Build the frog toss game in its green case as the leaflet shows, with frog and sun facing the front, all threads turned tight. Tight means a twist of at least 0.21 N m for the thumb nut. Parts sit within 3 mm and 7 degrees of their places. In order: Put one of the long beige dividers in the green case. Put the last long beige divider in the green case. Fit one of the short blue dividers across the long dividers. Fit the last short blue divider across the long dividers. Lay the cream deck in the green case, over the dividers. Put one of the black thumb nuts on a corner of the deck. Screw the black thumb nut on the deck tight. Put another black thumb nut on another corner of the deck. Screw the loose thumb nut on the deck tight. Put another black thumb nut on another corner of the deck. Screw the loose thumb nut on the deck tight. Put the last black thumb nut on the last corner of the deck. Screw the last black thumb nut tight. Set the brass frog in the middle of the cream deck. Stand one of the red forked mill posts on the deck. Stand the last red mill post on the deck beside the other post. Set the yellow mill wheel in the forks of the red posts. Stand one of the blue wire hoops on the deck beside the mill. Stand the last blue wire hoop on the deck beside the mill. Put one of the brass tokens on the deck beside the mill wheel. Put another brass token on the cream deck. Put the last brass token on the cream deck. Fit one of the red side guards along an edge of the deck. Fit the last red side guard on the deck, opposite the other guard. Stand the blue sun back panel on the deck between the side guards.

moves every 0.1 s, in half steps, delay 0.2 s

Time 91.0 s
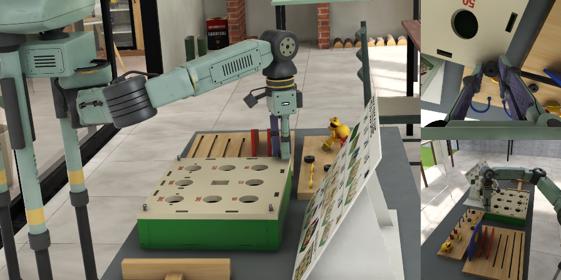C516 R533625640500600500493500600025e452580603

R500500500500614500500
R500500500500614500500e492468506
R500500500500612500500
R500500500500612500500
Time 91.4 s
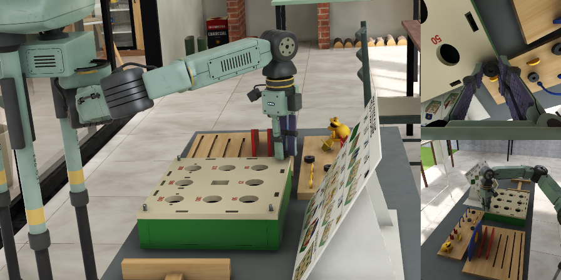C516 R533625640500600500567500574025e451575604

R500500500500614500500
R500500500500614500500e497488503
R500500500500612500500e500500500
R500500500500614500500
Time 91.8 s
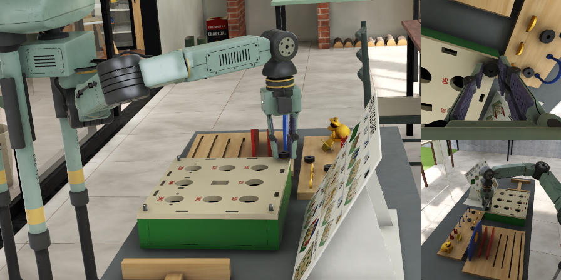C516 R533625640500600500600500500025e449569606

R500500500500612500500e500502500
R499498498500612500500
R499498498500614500500e498496501
R499498498500614500500e501506497
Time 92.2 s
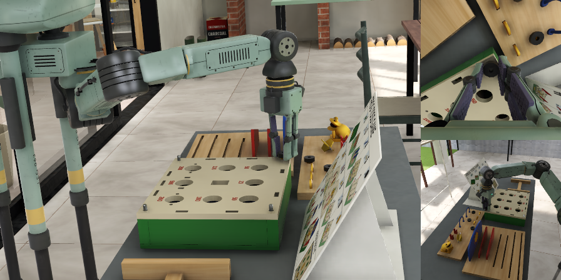C516 R533625640500600500570500428025e449568606

R499498498500616500500
R499498498500612500500e499502498
R499498498500614500500e499504498
R499498498500614500500
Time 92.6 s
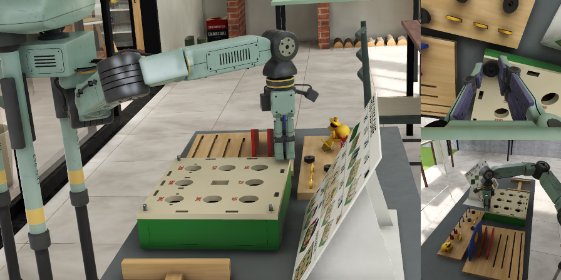C516 R533625640500600500494500400025e449568606

R499498498500614500500e499504498
R499498498500612500500
R499498498500614500500e497498499
R499498498500612500500e498508496
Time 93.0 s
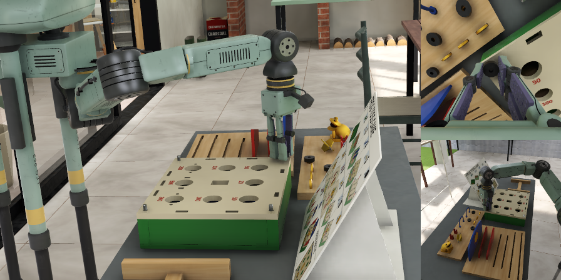C516 R533625640500600500423499436025e449568606

R499498498500614500500
R500498500499616498500
R500498500499614498500
R500498500500606500500e497498499
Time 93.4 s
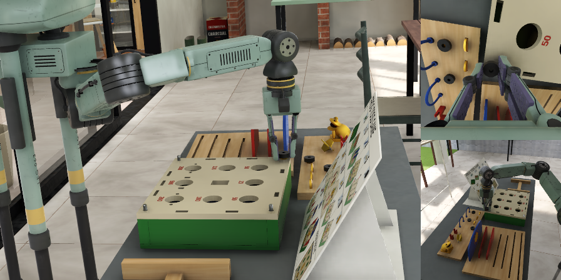C516 R533625640499600500401499513025e449568606

R499498498500566500500
R500498500500526500500e500512496
hold
hold
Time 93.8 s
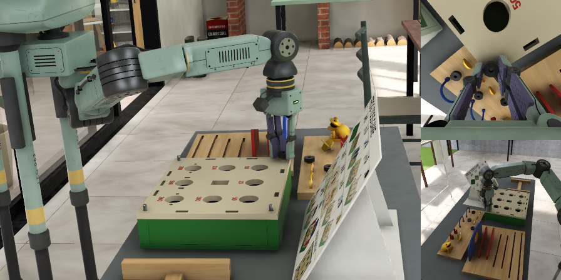C516 R533625640500600500432500573025e449566607

hold
hold
R500496500
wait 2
R500496500500500500510
R500496500500500500509
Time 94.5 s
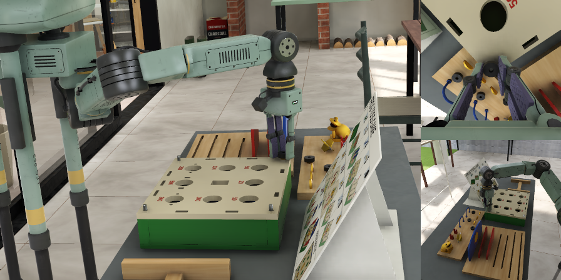C516 R533625640500600500434500575025e449567607

hold
hold
R500500500500476500500
R500500500500432500500
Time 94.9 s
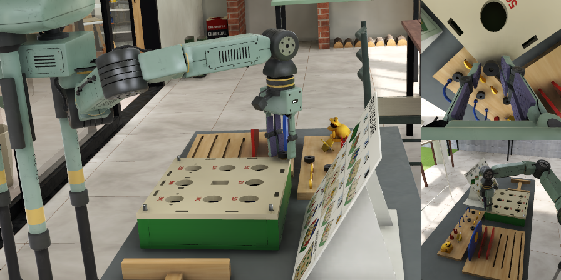C516 R533624639500600500434500575034e449567607

R500500500500398500500
R500500500500390500500
R498502501500386500500
R500500500499386498500
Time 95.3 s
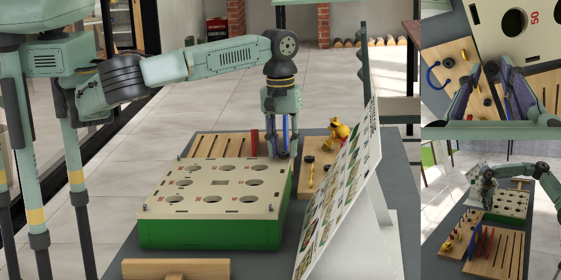C516 R533624639500600500405500533034e450570606

R500500500500388500500e508530494
R500500500500386500500
R500502500500386500500
R500500500499386498500
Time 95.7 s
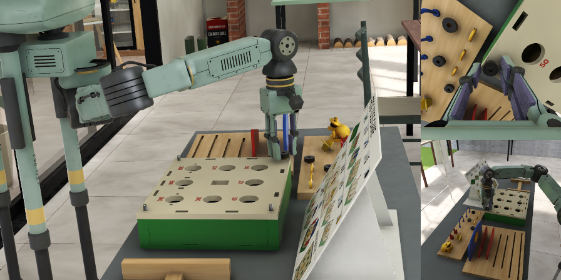C516 R533624640500600500412500453034e451575604

R500500500500386500500e500500500
R500500500498386501500
R500498500498386501500
R500500500500386500500e501512497
